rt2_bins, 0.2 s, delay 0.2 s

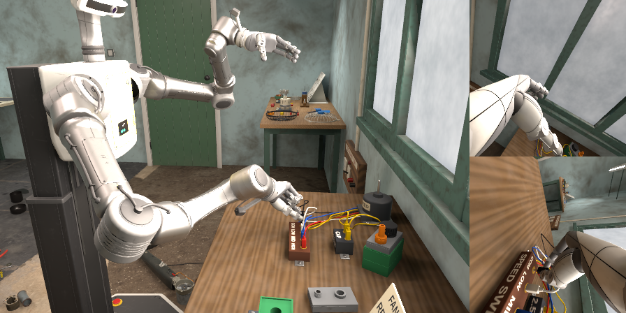R 664 -154 64, 71 -4 -71, 12 99 7, 0, tips 17 40 134, 17 62 135, 7 49 67, -11 47 59. L 625 103 513, 41 -77 -49, -89 -46 -3, 104, tips 9 10 133, 25 -112 135, 7 -113 135, -11 -113 131. Base. Camera 508 -1086 547, -3 95 -30, 100 3 -2

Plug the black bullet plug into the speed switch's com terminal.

0 128 128 128 128 128 128 255 130 135 124 129 122 125 128 128 128 128 128 128 128 128 128 128 128 128 0 128 128 128 128 128 128 128 128 128 128 128 128 128 128 128
